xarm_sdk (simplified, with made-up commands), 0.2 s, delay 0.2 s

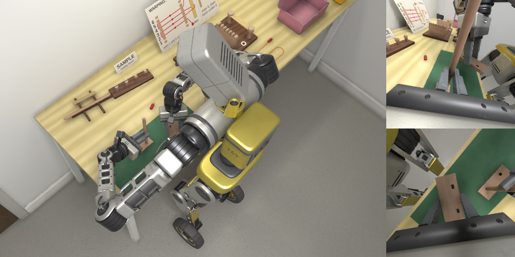R 222 63 93, -26 22 -94, 63 78 0, 46. L 293 162 102, 0 -95 -31, -100 0 0, 11. Base. Camera -266 623 1557, 26 -38 -89, -74 -67 6
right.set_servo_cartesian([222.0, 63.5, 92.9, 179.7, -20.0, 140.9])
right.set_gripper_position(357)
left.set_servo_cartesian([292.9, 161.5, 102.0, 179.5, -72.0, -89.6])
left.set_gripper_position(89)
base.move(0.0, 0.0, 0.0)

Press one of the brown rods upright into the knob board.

right.set_servo_cartesian([222.1, 63.5, 92.9, 179.7, -20.1, 140.9])
right.set_gripper_position(270)
left.set_servo_cartesian([292.6, 162.3, 91.2, 179.8, -70.9, -89.6])
left.set_gripper_position(0)
base.move(-0.1, -0.1, 0.0)
